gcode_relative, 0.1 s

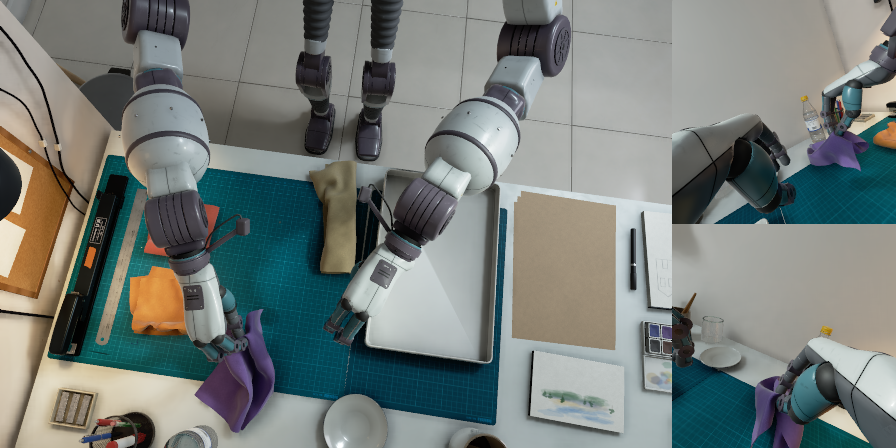R 881 -102 111, 23 31 -92, 96 7 26, 0, tips 21 52 152, 30 68 154, 5 67 153. L 820 78 123, 39 -34 -86, -86 19 -47, 30, tips 21 -32 153, 30 -83 155, 6 -83 155. Base. Camera 924 78 1038, -29 -3 -96, -14 99 1

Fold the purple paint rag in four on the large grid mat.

T1 G91 G1 X-4.3 Y-0.4 Z0.8 A0.4 B-0.2 C0.1 S0.0
T2 G91 G1 X0.0 Y0.0 Z0.0 A0.0 B0.0 C0.0 S30.0
